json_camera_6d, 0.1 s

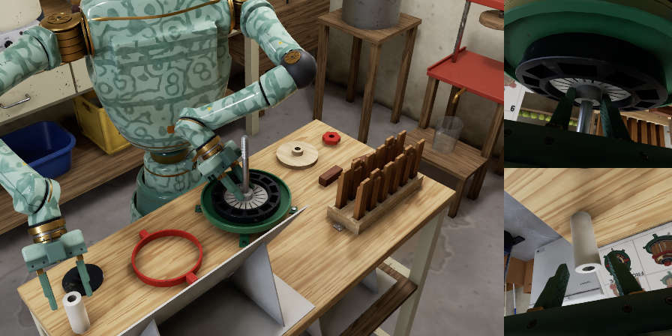R -354 252 1029, 31 95 2, 88 -30 36, 56. L -19 57 1322, 61 78 13, 53 -52 66, 35. Base. Camera 921, -1 -79 -61
{"right": {"position": [-0.354, 0.252, 1.029], "rotation": [-0.352, 0.091, 0.932, 0.883, -0.298, 0.363], "gripper": 0.056}, "left": {"position": [-0.019, 0.057, 1.322], "rotation": [-0.587, 0.337, 0.736, 0.532, -0.525, 0.664], "gripper": 0.035}, "base": [0.000, 0.000, 0.000]}

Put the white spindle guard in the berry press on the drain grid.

{"right": {"position": [-0.353, 0.261, 1.037], "rotation": [-0.353, 0.092, 0.931, 0.883, -0.298, 0.364], "gripper": 0.056}, "left": {"position": [-0.019, 0.057, 1.321], "rotation": [-0.586, 0.338, 0.736, 0.532, -0.525, 0.664], "gripper": 0.025}, "base": [0.000, 0.000, 0.000]}
